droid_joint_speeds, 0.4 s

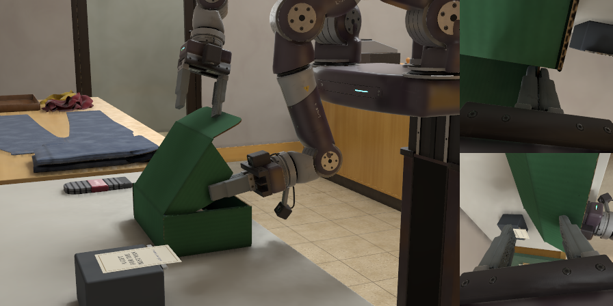R joints -19 31 6 108 -133 -18 64, 488 15 1060, 27 34 -90, -96 0 -28, 66. L joints -16 58 49 91 13 -97 3, 495 120 916, 98 -4 -19, 4 100 2, 6. Torso joints 801. Base. Camera 856 1122 1204, -36 -91 -20, -93 37 -1

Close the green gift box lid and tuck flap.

[0.05, 0.30, 0.07, -0.24, 0.14, -0.05, -0.15, 0.29, 0.00, 0.00, 0.00, 0.00, 0.00, 0.00, 0.00, 1.00, 0.000, 0.000, 0.000, 0.000]
